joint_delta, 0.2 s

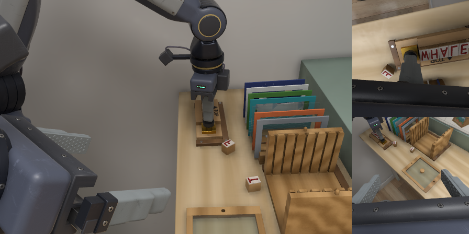R joints -24 -18 -16 125 17 38 126, 377 -138 269, 53 58 -62, 72 -69 -4, 110. L joints -21 38 -32 91 -1 54 157, 506 245 58, 0 0 -100, 32 95 0, 0. Torso joints 458. Camera 451 -374 488, -3 82 -57, 100 -2 -8

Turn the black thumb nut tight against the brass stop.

R500500501499499501501500 L444533406501585497591501
